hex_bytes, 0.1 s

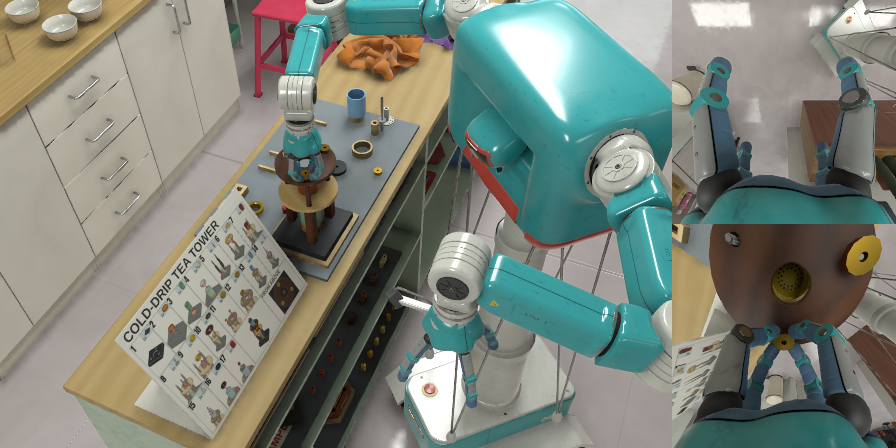R -117 1051 1134, 0 100 0, 83 0 -56, 18, tips 0 -15 123, 16 0 122, 0 16 123, -16 0 122. L 124 905 561, 0 100 0, -34 0 94, 126, tips 0 73 123, 73 0 123, 0 -73 123, -73 0 123. Base. Camera 2118, -4 73 68, 100 5 0

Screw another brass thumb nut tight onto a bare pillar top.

800800800803800AD7FAA800800800800800800800800800800800800800800800800800800000800800800800800800800800800800800800800800800
